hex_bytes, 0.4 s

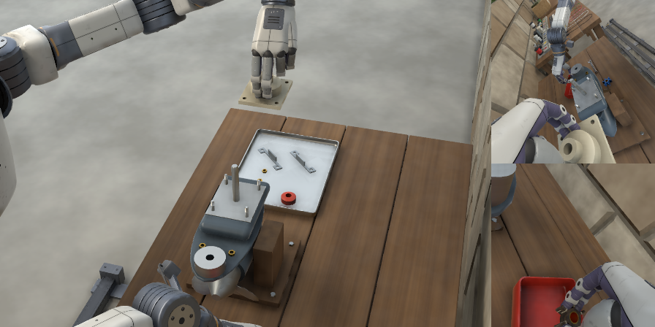R -27 931 655, 0 100 0, 97 0 25, 15, tips 14 29 124, 23 55 126, 7 62 125, -10 42 56, -22 42 51. L 19 689 1107, 0 100 0, 16 0 99, 51, tips 16 -13 124, 24 -78 125, 6 -79 125, -10 -43 56, -22 -42 51. Base. Camera 1012, -2 62 78, 100 3 0

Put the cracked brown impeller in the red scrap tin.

80A7E78C3800800800FF6800800800800800800800800800800800800800800800800800800800800800A15800800800800800800800800800800800800800800800800800800
